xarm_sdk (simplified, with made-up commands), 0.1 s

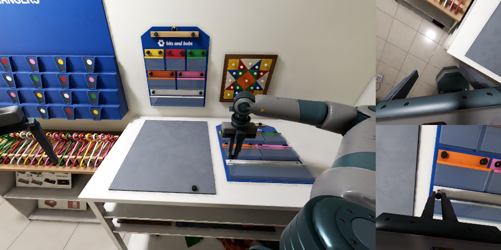R 415 -499 856, 0 0 -100, -60 -80 0, 18. L 608 156 1018, 0 0 -100, 0 -100 0, 128. Base. Head -35 33. Camera 127 -53 1341, 69 -48 -55, -57 -82 0
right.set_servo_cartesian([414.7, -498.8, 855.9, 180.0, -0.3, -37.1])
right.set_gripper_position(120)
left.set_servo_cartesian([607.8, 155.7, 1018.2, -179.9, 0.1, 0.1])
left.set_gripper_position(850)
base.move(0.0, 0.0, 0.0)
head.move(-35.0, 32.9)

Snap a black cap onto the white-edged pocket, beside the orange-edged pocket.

right.set_servo_cartesian([418.9, -501.3, 841.5, 180.0, -0.3, -37.1])
right.set_gripper_position(2)
left.set_servo_cartesian([607.6, 155.4, 1018.3, -179.9, 0.2, 0.1])
base.move(-0.1, 0.0, 0.0)
head.move(-34.9, 33.0)
